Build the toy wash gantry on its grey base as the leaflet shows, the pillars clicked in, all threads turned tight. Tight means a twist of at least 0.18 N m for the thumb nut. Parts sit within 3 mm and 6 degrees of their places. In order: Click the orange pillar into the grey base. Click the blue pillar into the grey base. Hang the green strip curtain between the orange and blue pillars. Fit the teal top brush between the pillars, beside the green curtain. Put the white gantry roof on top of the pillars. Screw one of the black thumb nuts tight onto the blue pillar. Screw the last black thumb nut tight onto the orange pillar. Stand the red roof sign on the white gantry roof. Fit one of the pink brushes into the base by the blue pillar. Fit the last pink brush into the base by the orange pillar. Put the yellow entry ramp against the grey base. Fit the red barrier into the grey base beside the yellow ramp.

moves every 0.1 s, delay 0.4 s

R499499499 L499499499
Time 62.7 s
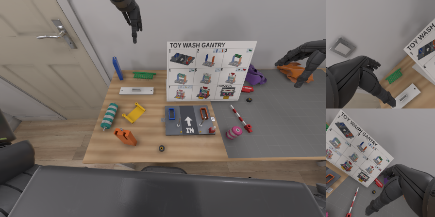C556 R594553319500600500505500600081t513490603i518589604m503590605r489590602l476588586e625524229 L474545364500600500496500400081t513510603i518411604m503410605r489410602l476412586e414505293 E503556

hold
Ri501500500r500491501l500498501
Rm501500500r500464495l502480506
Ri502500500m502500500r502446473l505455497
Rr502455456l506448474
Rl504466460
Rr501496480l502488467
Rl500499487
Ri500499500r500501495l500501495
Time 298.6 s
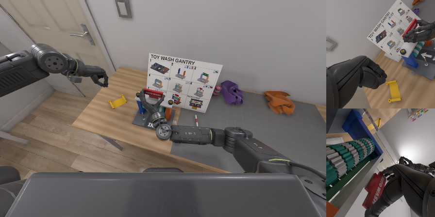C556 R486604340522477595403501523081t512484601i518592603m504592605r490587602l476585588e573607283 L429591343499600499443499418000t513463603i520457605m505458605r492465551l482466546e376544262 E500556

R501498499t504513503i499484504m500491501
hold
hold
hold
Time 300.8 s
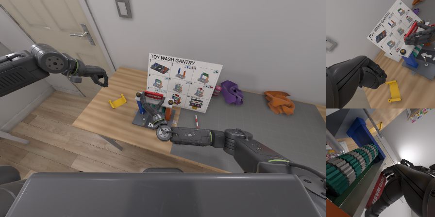C556 R487608340521477595402501522081t512485601i517594602m503593604r490587602l476585588e573608282 L430591343499600499443499418000t513463603i520457605m505458605r492465551l482466546e376544262 E500556

Rt500494496i501507495m500508494r500513493l500509494
Rt500496497i501506496m500507495l500512491
Rl500510492
Rt500500499m500501499
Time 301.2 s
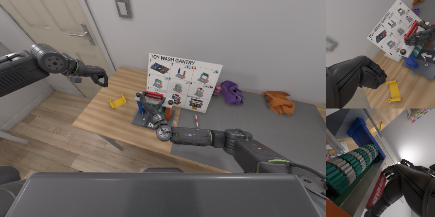C556 R487608340521477595402501522081t512481599i517595601m503595603r490589602l476586587e573608282 L430591343499600499443499418000t513463603i520457605m505458605r492465551l482466546e376544262 E500556

hold
Rr500501499
hold
hold
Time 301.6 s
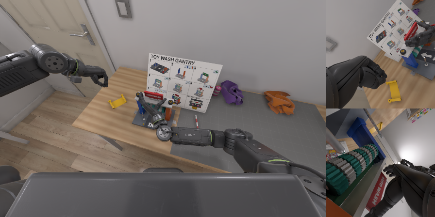C556 R487608340521477595402501522081t512477596i518601597m503602598r490601595l476598577e573608282 L429591343499600499443499418000t513463603i520457605m505458605r492465551l482466546e376544262 E500556

R500500495
R498502489
R497503481
R497505475
R501504468
R506502463e506507486
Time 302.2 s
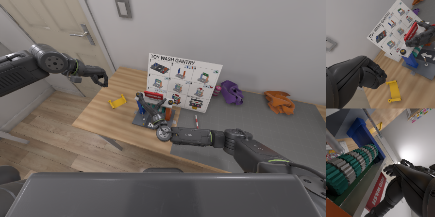C556 R487608340521477595402501522081t512477596i518602597m503602598r489602594l476599577e573608282 L429591343499600499443499418000t513463603i520457605m505458605r492465551l482466546e375544262 E500556

R512500458e512507482
R516499456e515510472
R519498455e518511467
R522497456e520509464
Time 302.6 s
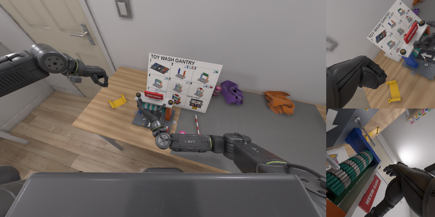C556 R486610329521477595402501522081t512477596i518602597m503602598r489602594l476599577e574611277 L429591343499600499443499418000t513463603i520457605m505458605r492465551l482466546e376544262 E500556

R528497462e526505463
R535497470
R542498479
R546498488
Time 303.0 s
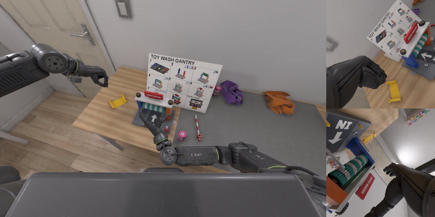C556 R491610316521478595402502522081t512477596i518602597m503602598r489602594l476599577e578614270 L429591343499600499443499418000t513463603i520457605m505458605r492465551l482466546e375544262 E500556

R548499495
R549499500
R549499504
R549499507
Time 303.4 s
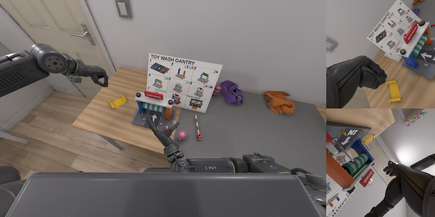C556 R503609307521478595402502522081t512477596i518602597m503602598r489602594l476599577e589613259 L429591343499600499443499418000t513463603i520457605m505458605r492465551l482466546e375544263 E500556

R548499509e536461495
R548499510
R547499512500502501500
R546499513498503501500
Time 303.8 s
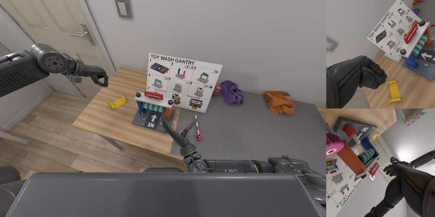C556 R519608307521477595402501521081t512477596i518602597m503602598r489602594l476599577e604603255 L429591343499600499443499418000t513463603i520457605m505458605r492465551l482466546e375544263 E500556

R545499514497505502500
R544499514495507503500
R542499514493508504500
R540499514492509504500
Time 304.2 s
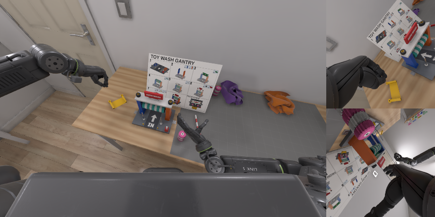C556 R536608311521478595403501522081t512477596i518602597m503602598r489602594l476599577e616590253 L429591343499600499443499418000t513463603i520457605m505458605r492465551l482466546e375544263 E500556

R537498513491509504500
R536498513490509504500
R534498513489509505500
R534498513489508505500
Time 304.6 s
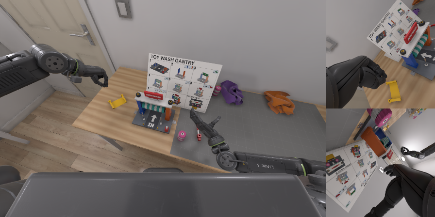C556 R552608317530486594405499530081t512477596i518602597m503602598r489602594l476599577e623576249 L429591343499600499443499418000t513463603i520457605m505458605r492465551l482466546e375544263 E500556

R532499514488508504500
R531499514487507504500 Li500501500
R530499514487506504500
R530499514487505504500 Lm500502499
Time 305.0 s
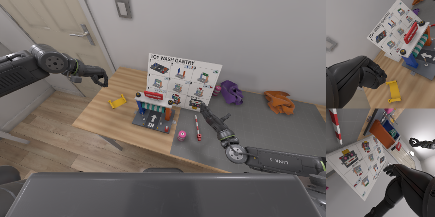C556 R565608322540500592408499540081t512477596i518602597m503602598r489602594l476599577e626568247 L429591343499600499443499418000t513463603i520457605m505458605r492465551l482466546e375544263 E500556

R529499515486505504500 Li500501499
R529499515486504504500
R528499516486503505500
R527500516486502505500
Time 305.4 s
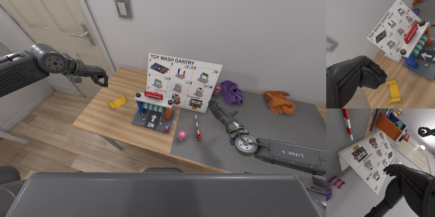C556 R574609327546513588411501546081t512477596i518602597m503602598r489602594l476599577e628561245 L429591343499600499443499418000t513463603i521457606m505458605r492465551l482466546e375544263 E500556

R527501517485502505500
R526501519485501505500 Li499501500
R525501520486500506500
R524502522486499506500
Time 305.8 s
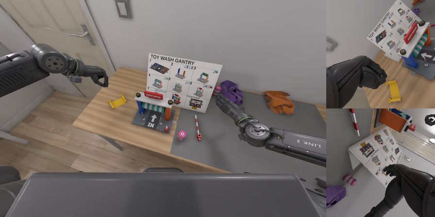C556 R584609333549530582413505550081t512477596i518602597m503602598r489602594l476599577e629554243 L429591343499600499443499418000t513463603i521457605m505458605r492465551l482466546e375544263 E500556

R522504524486498507500
R520505526487498507500
R515506529488498508500
R509507531489497508500
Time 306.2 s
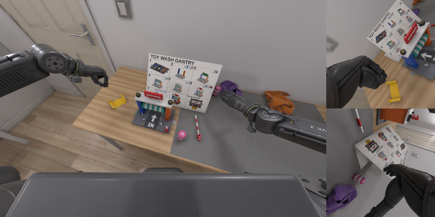C556 R594611340547549574413509549081t512477596i518602597m503602598r489602594l476599577e629551242 L429591343499600499443499418000t513463603i520457606m505458605r492465551l482466546e375544263 E500556

R501509533489496509500
R494511533489495509500 Li499502499
R489512534490495509500
R487514534490495508500
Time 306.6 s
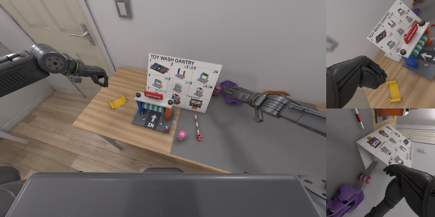C556 R599614349541561567412510546081t512477596i518602597m503602598r489602594l476599577e629554245 L429591343499600499443499418000t513463603i520457606m505458605r492465551l482466546e375544263 E500556

R486515535492495508500e482521540
R487516535493496507500
R489516532495497506500
R492516527496497505500
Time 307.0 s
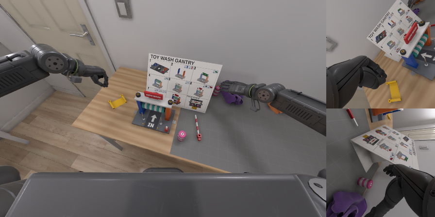C556 R597619362530575559408505539081t512477596i518602597m503602598r489602594l476599577e624564259 L429591343499600499443499418000t513463603i520457605m505458605r492465551l482466546e375544262 E500556

R495512518
hold
hold
hold
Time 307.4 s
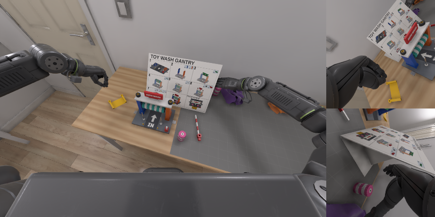C556 R593625373521581555406501535081t512477596i518602597m503602598r489602594l476599577e617570272 L429591343499600499443499418000t513463603i520457605m505458605r492465551l482466546e375544262 E500556

hold
hold
hold
hold
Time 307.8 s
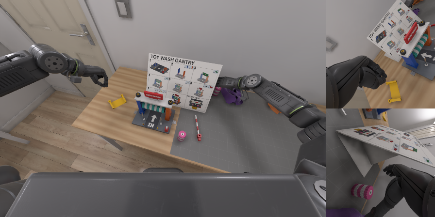C556 R592626376519582554406500534081t512477596i518602597m503602598r489602594l476599577e615572274 L429591343499600499443499418000t513463603i520457605m505458605r492465551l482466546e375544262 E500556

R499499499
R498499499
hold
Li500501500
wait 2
R501504502 Li500502499
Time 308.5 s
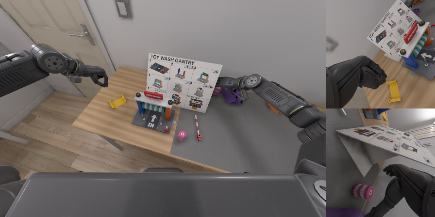C556 R592626376520582554406500534081t512477596i518602597m503602598r489602594l476599577e615572275 L429591343499600499443499418000t513463603i520457605m505458605r492465551l482466546e375544262 E500556

R502508505
R502508505
R501504503500500500500
Lt500498500
R500499499
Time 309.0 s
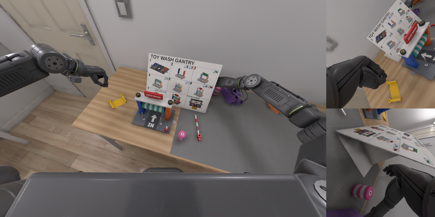C556 R592627376520582554406500534081t512477596i518602597m503602598r489602594l476599577e614573276 L429591343499600499443499418000t513463603i521457605m505458605r492465551l482466546e375544262 E500556

hold
hold
Rt500501501i500499501
Rt500503503i501496503m501498502r500492503l500499501
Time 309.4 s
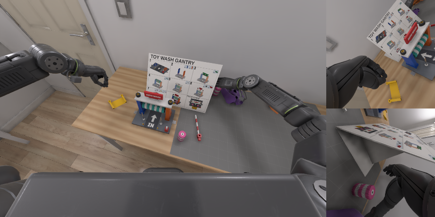C556 R592629377519582554406500534081t512477596i518602597m503602598r489602594l476599577e613574276 L429591343499600499443499418000t513463603i521457605m505458605r492465551l482466546e375544262 E500556

Rt501506505i502492506m501494504r500465504l501483510
Rt501510506i502490506m502490506r501437483l504450507 Li499502499
Rt501510505i501491505m502490506r502442461l506437484
Rt500507503l505453464
hold
Rr501499491l500498483
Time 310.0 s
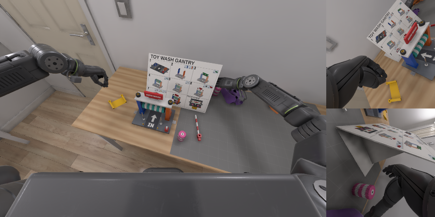C556 R592629377519582554406500534081t513481599i519597601m504598600r489581599l477589584e613574276 L429591343499600499443499418000t513463603i521457605m505458605r492465551l482466546e375544262 E500556

Rl501500497
R500501500t500505501i500494501m500494500l500500497
R500504502t500511501i500489501m500489500
R501509505t500511501i500488501m500488500r500500499
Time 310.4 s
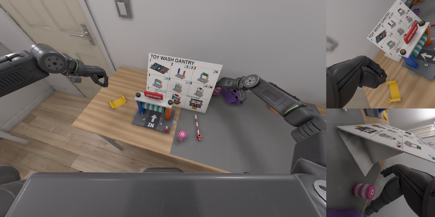C556 R592629377519582554406500534081t513489603i520590604m506590605r491534560l482532556e613574276 L429591343499600499443499418000t513463603i521457605m505458605r492465551l482466546e375544262 E500556

R503514509t500511500i501490500m500489500
R504519512t500506501i500498500m500498500
R505521513t500502500i500499500m500499500
R504519512t500504500i500499500m500498500
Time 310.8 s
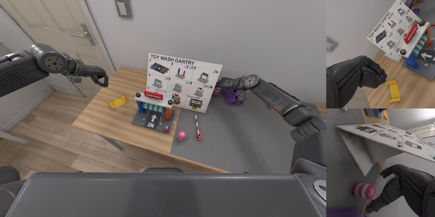C556 R592630378519582554406500534077t513494604i519583605m506585605r492533556l482532551e613575277 L429591343499600499443499418000t513463603i521457605m505458605r492465551l482466546e375544262 E500556

R503515509t500512499i500494500m500493499r500501498l500501499
R502510505500500500500t499500500i500499500m500499500r500501500l501500500
Rt500498500i500499500m500499500
Ri500501500m500501500r500500501l500500501
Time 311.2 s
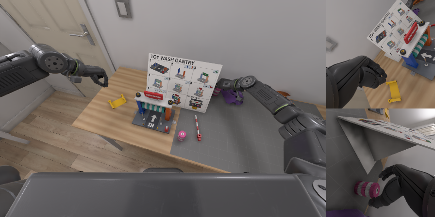C556 R593635382519582554406500534060t513504605i520576605m506577605r492533556l482532550e608578281 L429591343499600499443499418000t513463603i521457605m505458605r492465551l482466546e375544262 E500556

hold
Rt500499500
hold
Rt500502500i500498500m500497500
